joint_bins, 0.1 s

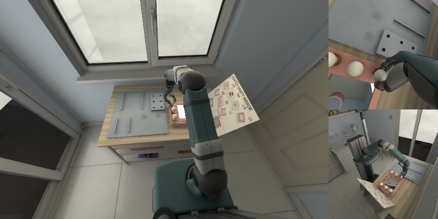R joints -7 50 74 55 -61, 626 43 847, -23 -56 -80, 30 74 -60, 33, tips 15 23 124, 24 70 126, 7 72 125. Torso joints 583. Base. Head -5 52. Camera 15 167 1528, 61 -6 -79, -9 -100 0

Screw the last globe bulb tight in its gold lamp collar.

131 129 126 129 167 49 128 128 128 128 128 128 128 128 128 128 128 128 128 128 128
